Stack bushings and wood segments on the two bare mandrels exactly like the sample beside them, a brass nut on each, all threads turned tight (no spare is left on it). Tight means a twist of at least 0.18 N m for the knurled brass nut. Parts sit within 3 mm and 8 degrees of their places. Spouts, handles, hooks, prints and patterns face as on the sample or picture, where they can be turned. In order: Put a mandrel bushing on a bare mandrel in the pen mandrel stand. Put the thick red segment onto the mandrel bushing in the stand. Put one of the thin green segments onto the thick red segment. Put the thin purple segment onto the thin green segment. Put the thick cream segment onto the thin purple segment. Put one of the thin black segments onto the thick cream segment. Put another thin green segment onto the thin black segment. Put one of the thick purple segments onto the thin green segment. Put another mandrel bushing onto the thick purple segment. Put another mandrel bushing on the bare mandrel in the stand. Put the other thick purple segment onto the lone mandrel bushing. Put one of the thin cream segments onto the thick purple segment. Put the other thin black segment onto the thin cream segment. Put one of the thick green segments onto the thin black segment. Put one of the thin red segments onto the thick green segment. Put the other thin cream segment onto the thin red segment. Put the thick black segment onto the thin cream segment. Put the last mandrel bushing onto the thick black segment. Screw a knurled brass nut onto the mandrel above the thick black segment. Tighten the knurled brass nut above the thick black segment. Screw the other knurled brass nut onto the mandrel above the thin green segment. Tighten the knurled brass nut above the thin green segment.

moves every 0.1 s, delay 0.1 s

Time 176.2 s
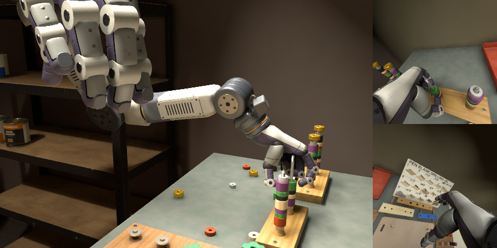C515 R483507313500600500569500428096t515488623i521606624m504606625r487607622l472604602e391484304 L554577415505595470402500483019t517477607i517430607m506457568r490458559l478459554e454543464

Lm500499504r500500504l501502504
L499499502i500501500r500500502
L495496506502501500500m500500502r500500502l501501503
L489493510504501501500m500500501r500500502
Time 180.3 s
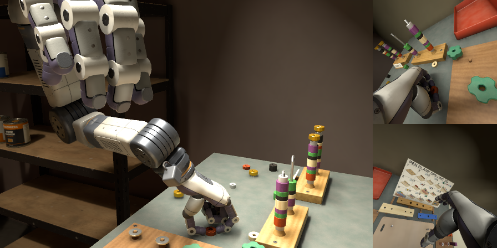C515 R483507313500600500569500428096t515488623i521606624m504606625r487607622l472604602e390484304 L512597404500600500401500483008t518470606i518437607m506456571r490460562l479461556e431552462

Lm500500497r500500497l500500498
L500499500m500500497r500499497l500500498
L501496500
L503489501m500500497r500499497l500499498e506498503
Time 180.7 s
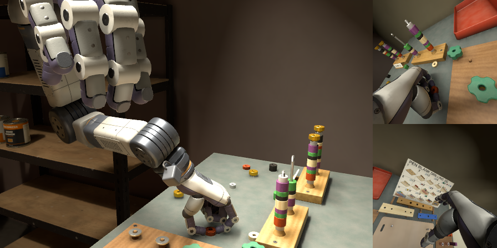C515 R483507313500600500569500428096t515488623i521606624m504606625r487607622l472604602e390484304 L512597404500600500401500483008t518470606i518437607m506456567r490459559l479460553e431552462

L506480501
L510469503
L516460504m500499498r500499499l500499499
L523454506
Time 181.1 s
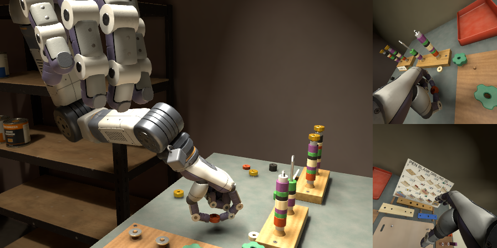C515 R483507314500600500569500428096t515488623i521606624m504606625r487607622l472604602e390484304 L515588405500600500401500483008t518470606i518437607m506456564r490459557l478459552e434551463

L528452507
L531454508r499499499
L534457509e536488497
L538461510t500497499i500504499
